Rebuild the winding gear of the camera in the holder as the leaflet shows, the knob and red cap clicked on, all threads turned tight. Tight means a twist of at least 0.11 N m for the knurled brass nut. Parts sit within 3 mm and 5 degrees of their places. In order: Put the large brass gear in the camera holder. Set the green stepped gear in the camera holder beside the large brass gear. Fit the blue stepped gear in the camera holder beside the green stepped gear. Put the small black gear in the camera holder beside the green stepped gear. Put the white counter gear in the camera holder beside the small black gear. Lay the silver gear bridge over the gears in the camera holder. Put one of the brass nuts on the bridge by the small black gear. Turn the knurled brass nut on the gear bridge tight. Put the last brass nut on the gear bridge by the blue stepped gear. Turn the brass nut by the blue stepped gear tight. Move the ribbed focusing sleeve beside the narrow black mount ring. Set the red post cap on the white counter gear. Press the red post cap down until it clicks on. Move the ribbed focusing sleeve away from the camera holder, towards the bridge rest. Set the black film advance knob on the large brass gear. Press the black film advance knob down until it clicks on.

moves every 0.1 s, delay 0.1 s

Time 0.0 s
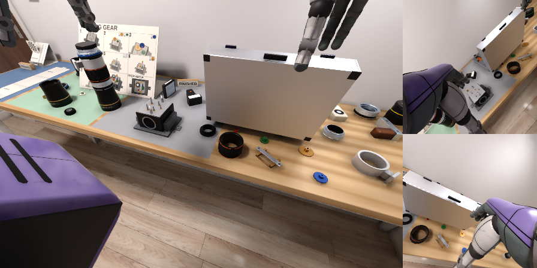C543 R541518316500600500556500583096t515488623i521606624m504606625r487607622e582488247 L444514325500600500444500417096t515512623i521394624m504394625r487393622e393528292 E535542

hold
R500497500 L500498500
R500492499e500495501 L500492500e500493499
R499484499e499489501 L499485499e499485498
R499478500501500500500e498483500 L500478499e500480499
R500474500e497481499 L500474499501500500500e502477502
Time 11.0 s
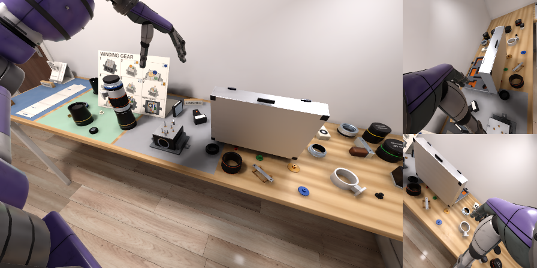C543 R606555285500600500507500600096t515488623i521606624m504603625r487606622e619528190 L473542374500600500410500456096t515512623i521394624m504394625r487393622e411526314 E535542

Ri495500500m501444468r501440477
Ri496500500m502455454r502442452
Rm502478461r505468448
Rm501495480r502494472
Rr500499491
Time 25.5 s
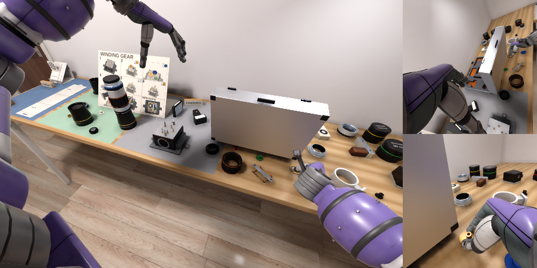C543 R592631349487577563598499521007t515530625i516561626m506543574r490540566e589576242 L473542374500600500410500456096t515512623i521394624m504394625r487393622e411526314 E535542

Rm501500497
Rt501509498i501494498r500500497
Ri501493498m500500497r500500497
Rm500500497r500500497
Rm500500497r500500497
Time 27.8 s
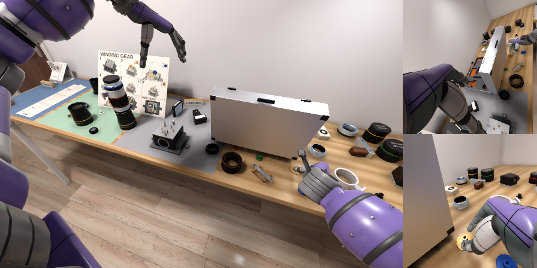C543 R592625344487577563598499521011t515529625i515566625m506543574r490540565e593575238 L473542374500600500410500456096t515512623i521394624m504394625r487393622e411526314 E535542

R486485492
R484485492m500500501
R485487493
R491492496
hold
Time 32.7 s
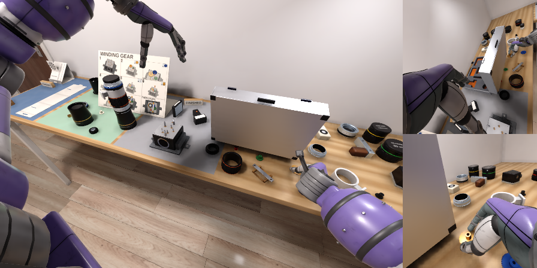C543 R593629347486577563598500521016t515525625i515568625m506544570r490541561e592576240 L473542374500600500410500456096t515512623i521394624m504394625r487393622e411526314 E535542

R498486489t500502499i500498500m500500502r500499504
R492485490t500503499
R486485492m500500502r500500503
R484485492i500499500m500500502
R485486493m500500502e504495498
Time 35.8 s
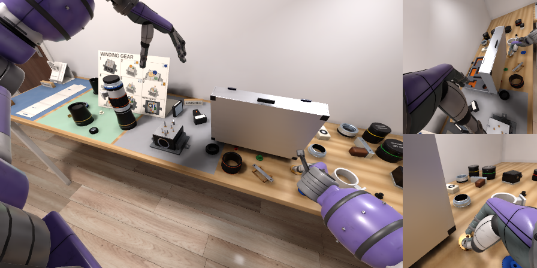C543 R593631349486576563598500521002t515533625i516557627m506544574r490540566e590576242 L473542375500600500410500456096t515512623i521394624m504394625r487393622e411527314 E535542

Rr500500497
Rt501509498i501492498m500500497r500500497
Rm500500497r500500497
Rm500500497r500500497
hold
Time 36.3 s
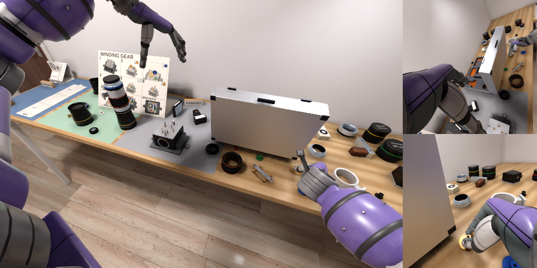C543 R593631349486577563598500521001t515534624i516556626m506544569r490540561e590576242 L473542375500600500410500456096t515512623i521394624m504394625r487393622e411527314 E535542

R500497498i502491497m500500497r500501497
R501493494
R502489491t500506498i501492497m500500497e512494491
R503488489t500501500i500499500m500500499r500501500
R506489484500497500500t500501500i500499500m500500501
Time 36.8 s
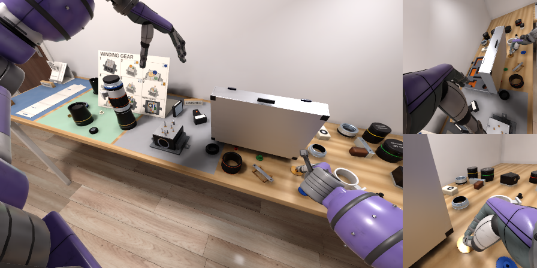C543 R594626345487577563598500521000t515538623i517550624m506544565r490541558e594574238 L473542374500600500410500456096t515512623i521394624m504394625r487393622e411526314 E535542

R512495476500493500500t500502501i500500501m500500509r500499508
R520499465500489500500
R525498457500486501500t500504500m500500506e530484451
R524498457500486501500e527480453
R517499469500490500500t500505498i501494498m500500499r500500499
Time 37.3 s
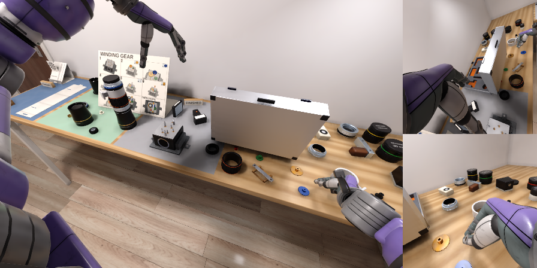C543 R604624326474577559592500540000t515539625i517552626m506544574r490540566e608568217 L473542375500600500410500456096t515512623i521394624m504394625r487393622e411527314 E535542

R508499486500495500500m500500497r500500497
hold
Rm500500497r500500497
R500501500t500505499m500500497r500501497
hold
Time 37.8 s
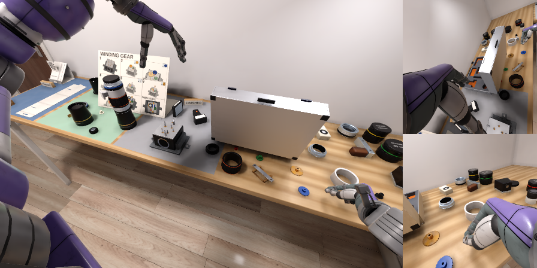C543 R606624322472577558590500544000t515539624i517550625m506544569r490541561e610567213 L473542374500600500410500456096t515512623i521394624m504394625r487393622e411526314 E535542

R498500503499500499500t500504499i500497499
R489498516493500497500t500500499i500501500m500500501r500500501
R479497531486499494500t500494500i499509501m500500503r500499503
R470496544480499490500t500489500i499514500m500500505r500499505
R465496550477499489500i498513500e467486580
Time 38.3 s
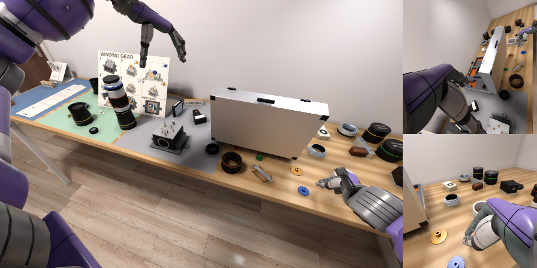C543 R596624336480590539589500545005t515532624i516560626m506544573r490540565e605565231 L473542374500600500410500456096t515512623i521394624m504394625r487393622e411526314 E535542

R469496544480499490500e463485570
R476496534485499492500t500498500e464488554
R488499516492500496500i500501500e478494527
hold
hold
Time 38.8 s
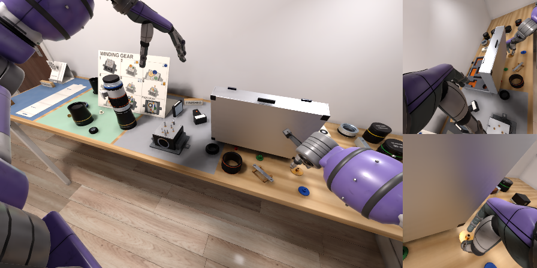C543 R588623347489597521589500545012t515528624i515565626m506544574r490540566e590560254 L473542374500600500410500456096t515512623i521394624m504394625r487393622e411526314 E535542

hold
R505505501
R510511502
R511514502
R509513502
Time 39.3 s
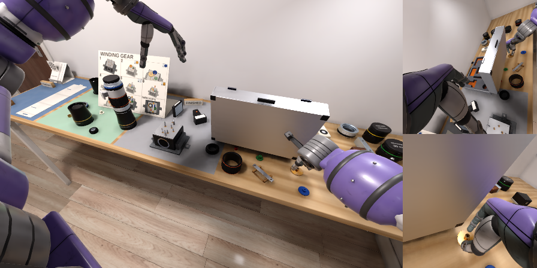C543 R591627348489597521589500545012t515528624i515565626m506544574r490540566e589562254 L473542374500600500410500456096t515512623i521394624m504394625r487393622e411526314 E535542

R505511501
R502509501
R500506500
R500502500
hold
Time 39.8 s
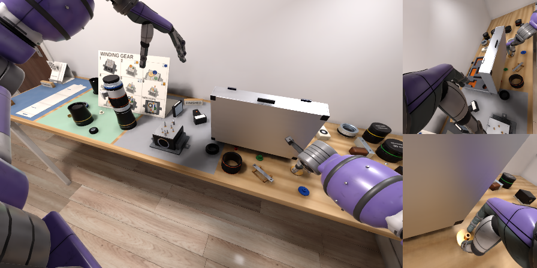C543 R593631348489597521589500546012t515528624i515565626m506544574r490540566e588563254 L473542374500600500410500456096t515512623i521394624m504394625r487393622e411526314 E535542

hold
Rt500505500i500495500
hold
Rt500505500i500494500
Rt500504500i501494500
Rt500504500i501494500
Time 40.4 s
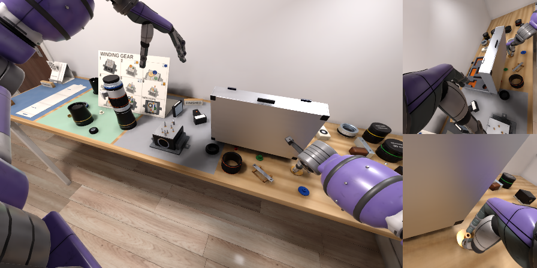C543 R593631348489597522589500545003t515534624i516559626m506544574r490540566e588563254 L473542374500600500410500456096t515512623i521394624m504394625r487393622e411526314 E535542

Rt500504500i500499500
Rt500503499i500495498
Rt501507498i502491497m500500497r500500497
hold
Rt501508497i502491497m500500497r500500497
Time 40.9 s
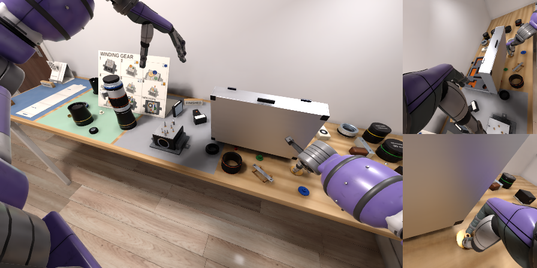C543 R593631348489597522589500545001t515534625i517557626m506544572r490540564e588563254 L473542374500600500410500456096t515512623i521394624m504394625r487393622e411526314 E535542

Rm500500497r500500497
Rt501508498m500500497
Ri500492498m500500497r500500497
R500492499500499499500
R499479497500498499500m500500497r500501498
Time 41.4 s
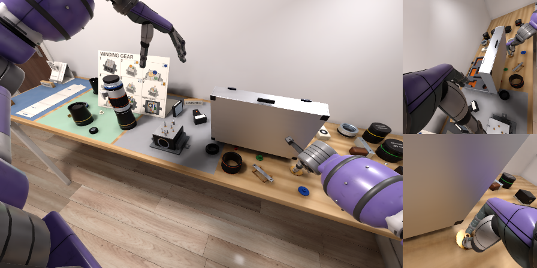C543 R592630348489597521589500546001t515534625i516557626m507544568r490540560e588563254 L473542374500600500410500456096t515512623i521394624m504394625r487393622e411526314 E535542

R496472485500490500500e527485481
R491473467500477500500e543483460
R488475452500467500500m500501499r500501499e548482445
R484478446500463501500e541481442
R483478446499462501500e533477444
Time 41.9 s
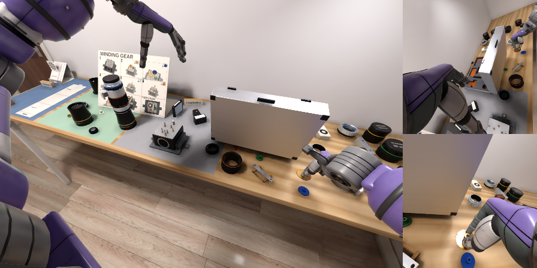C543 R586615326481597514555499583002t515534625i516557626m507545565r490542558e608554233 L473542374500600500410500456096t515512623i521394624m504394625r487393622e411526314 E535542

R483478445499462501500e526474447
R483478446499462501500e519472451
R483477445499461501500
R484478446499462501500
R484479448500463501500
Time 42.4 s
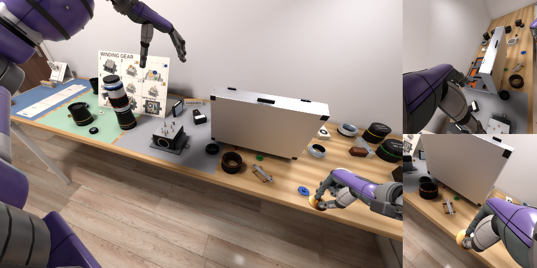C543 R579604299477597499496500600002t515534625i516557626m507545565r490542558e618541207 L473542375500600500410500456096t515512623i521394624m504394625r487393622e411527314 E535542

R485481454500467501500
R487484463500473501500
R492489477499482501500
R496495490499491501500
hold
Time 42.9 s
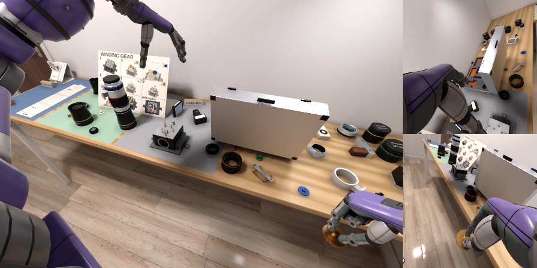C543 R574597282478597490456499590002t515534625i516557626m507545565r490542558e619538197 L473542374500600500410500456096t515512623i521394624m504394625r487393622e411526314 E535542

hold
hold
B500501501
B501504503
R500500500 B502509506
B503514509
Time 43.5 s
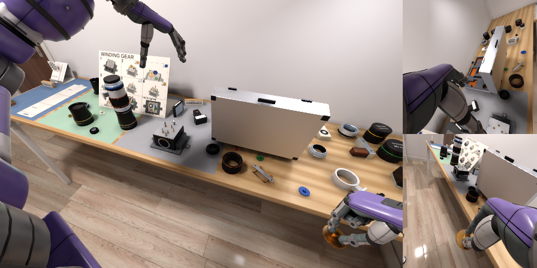C542 R574597283478597490456499590002t515534625i516557626m507545565r490542558e618538198 L473542375500600500410500456096t515512623i521394624m504394625r487393622e410527314 E535542

B504519512
B505523514
B506527517
B506530520
B506533521
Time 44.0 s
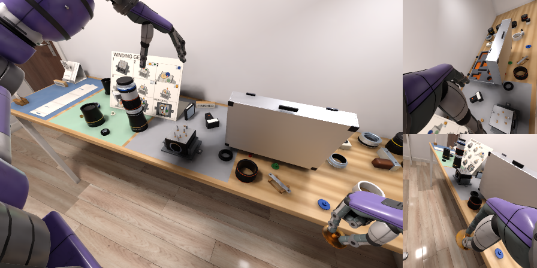C543 R574597283478597490456499590002t515534625i516557626m507545565r490542558e619538197 L473542374500600500410500456096t515512623i521394624m504394625r487393622e411526314 E535542

B507534522
B507536523
B508537525
B508537524
B507538524
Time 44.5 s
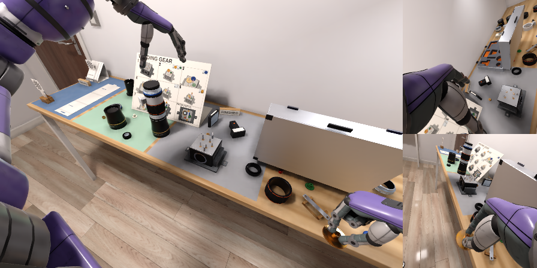C543 R574597282478597490456499590002t515534625i516557626m507545565r490542558e618538200 L473542374500600500410500456096t515512623i521394624m504394625r487393622e409526314 E535542

B507536523
B507534523
B507532521
B506529519
B505526516
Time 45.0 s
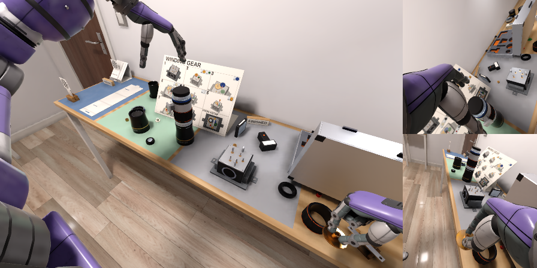C543 R574597282478597490456500590002t515534625i516557626m507545565r490542558e619538197 L473542374500600500410500456096t515512623i521394624m504394625r487393622e411526313 E535542

B504522515
B504518512
B503513509
B502508505
hold
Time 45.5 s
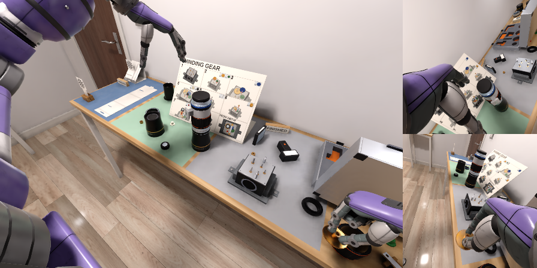C543 R574597282478597490456500590002t515534625i516557626m507545565r490542558e619538197 L473542374500600500410500456096t515512623i521394624m504394625r487393622e411526313 E535542

hold
hold
hold
hold
E499501
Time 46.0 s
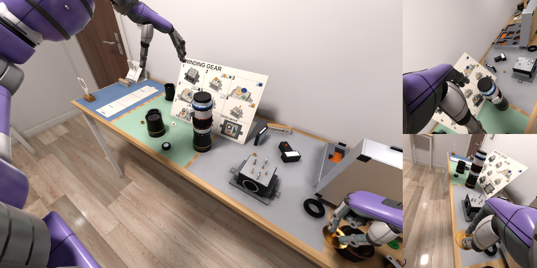C543 R574597282478597490456499590002t515534625i516557626m507545565r490542558e619538197 L473542374500600500410500456096t515512623i521394624m504394625r487393622e411526314 E535542

E484507
E455519
E423532
E399542
E392545
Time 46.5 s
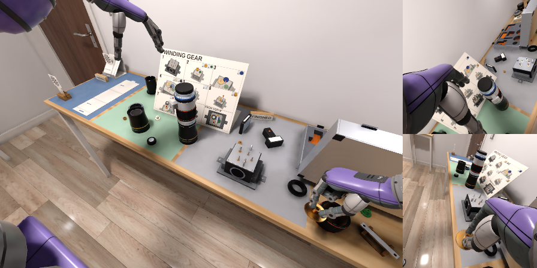C549 R558595300481597485434499575002t515534625i516557626m507545565r490542558e624536230 L437540363500600500425500434096t515512623i521394624m504394625r487393622e393524288 E520549

E405540
E437527
hold
hold
hold
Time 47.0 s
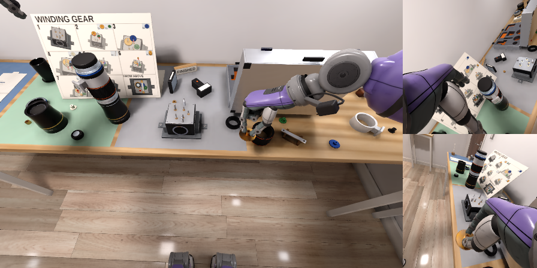C557 R532592317487597479413499550002t515534625i516557626m507545565r490542558e617533271 L397537336500600500451500413096t515512623i521394624m504394625r487393622e380522250 E500557

hold
hold
hold
R486500509500506500500
R470500518500512499500
R458500525500516499500
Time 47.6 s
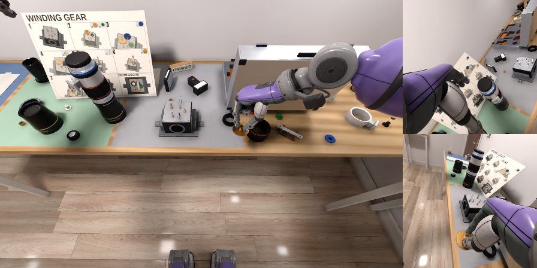C557 R525592321486597480418500557002t515534625i516557626m507545565r490542558e613533277 L396537335500600500451500413096t515512623i521394624m504394625r487393622e380522250 E500557

R452501528500519500500
R449501530500521500500
R449500530501522500500e457504536
R449500530501522500500e453506533
R448500530501521500500e448508530
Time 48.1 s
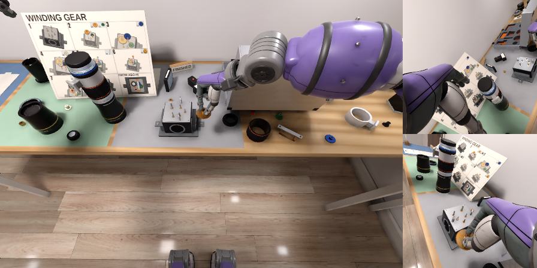C557 R498593336481597486444501583002t515534625i516557626m507545565r490542558e591536297 L396537335500600500451500413096t515512623i521394624m504394625r487393622e380522250 E500557

R449501530501521501500e445509526
R452501529501520500500
R462506522501516500500
R476510514501510500500
R490508507501505500500
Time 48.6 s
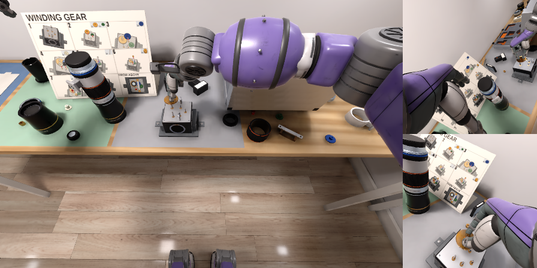C557 R476595349477597493472501596002t515534625i516557626m507545565r490542558e566540306 L396537335500600500451500413096t515512623i521394624m504394625r487393622e380522250 E500557

hold
hold
hold
R502507500
R505512501
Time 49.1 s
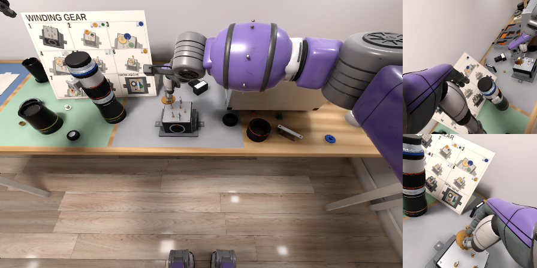C557 R475598349477597494473500596002t515534625i516557626m507545565r490542558e565541306 L396537335500600500451500413096t515512623i521394624m504394625r487393622e380522250 E500557

R504512501
R502509501
R500509500
R500509500
R500508500
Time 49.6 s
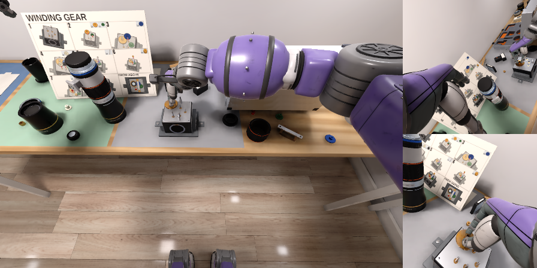C557 R476603350477597494473500596002t515534625i516557626m507545565r490542558e565545305 L396537335500600500451500413096t515512623i521394624m504394625r487393622e380522250 E500557

R500508500
R500508500e498501500
R500508500
R500504500
hold
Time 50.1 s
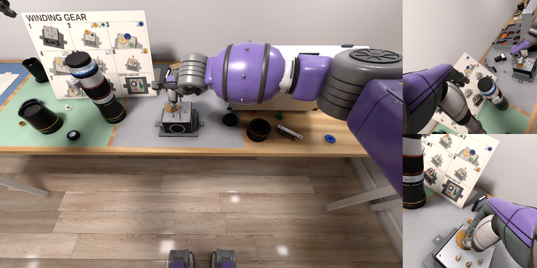C557 R476606350477597494473500596002t515534625i516557626m507545565r490542558e565546305 L396537335500600500451500413096t515512623i521394624m504394625r487393622e380522250 E500557

hold
R500501500t501506498i501494498
Rt500502499i500498499
Rt500499500i500501500
Rt500499500i500502500
Rt500498500i500502500
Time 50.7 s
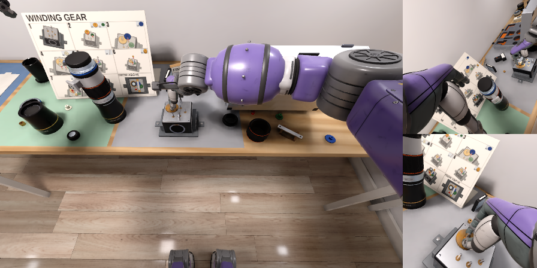C557 R476606350477597494473500596004t515533625i516558626m507545565r490542558e565546305 L396537335500600500451500413096t515512623i521394624m504394625r487393622e380522250 E500557

Rt500497500i500502500
Rt500494500i499507500m500500501r500500501
Rt500492500i499510499m500499505r500499504
Rt500493500m500500504r500499505
Ri499504500m500499506r500499505
